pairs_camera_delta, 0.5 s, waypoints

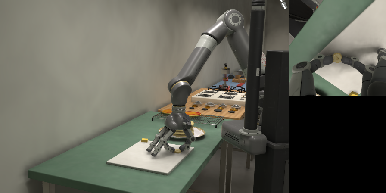R 142 239 1492, -2 99 17, -94 3 -33, 21, tips 0 -24 158, 30 118 162, 0 20 161, -30 119 162. Base. Camera 510, 1 -99 -17

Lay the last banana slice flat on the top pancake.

position x=+1 y=-13 z=-1 rotation rx=+0.0 ry=-0.1 rz=+0.1 grip=-4 thumb thumb_x=+0 thumb_y=+2 thumb_z=+0 index index_x=+0 index_y=+0 index_z=+0 middle middle_x=+0 middle_y=-2 middle_z=-1 ring ring_x=+0 ring_y=+0 ring_z=-1 | base forward=+0 left=+0 turn_left=+0.0
